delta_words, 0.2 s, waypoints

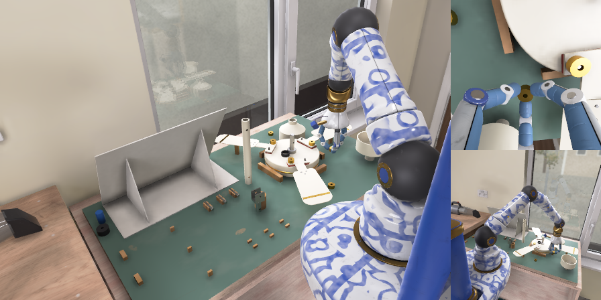R 332 646 1033, -1 100 0, 5 0 100, 16, tips 0 -17 145, 14 7 145, -14 8 145. Base. Camera 733, -4 52 85, 100 8 0

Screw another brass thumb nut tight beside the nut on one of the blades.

R left 29 up 30 away 27 ccw 8 close 15t500508497i489494494m512494494 B500500500
